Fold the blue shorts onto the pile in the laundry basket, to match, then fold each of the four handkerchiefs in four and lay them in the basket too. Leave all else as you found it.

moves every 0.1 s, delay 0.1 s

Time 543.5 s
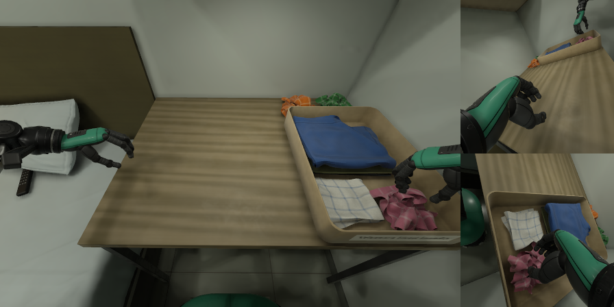C547 R614590305519596478437530572037t515521624i521573625m504572625r487573622l473575609e623570225 L427596336548588503426542448031t515477624i521430625m504430625r487429622l473428609e394577244 E500539

hold
hold
hold
R501508499
R502517498t500501500l499499500
R503522497i500499500
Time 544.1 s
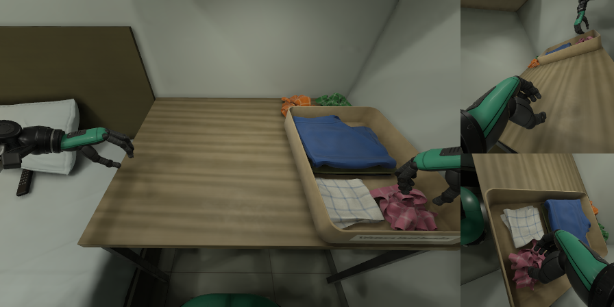C547 R615592304520595476439531573037t515521624i521573625m504572625r487573622l473575609e622571224 L427596336548588503426542448031t515477624i521430625m504430625r487429622l473428609e394577244 E500539

R503522497
R503522497
R503522498
R503522498
R503520498
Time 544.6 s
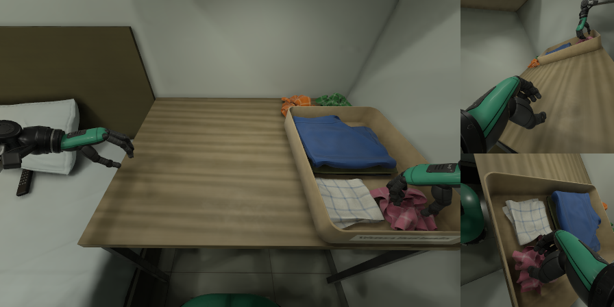C547 R617604303520595476439531573035t515522624i521572625m504572625r487573622l472575609e619575220 L427596336548588503426542448031t515477624i521430625m504430625r487429622l473428609e394577244 E500539

R502512498
R500504499
hold
hold
hold
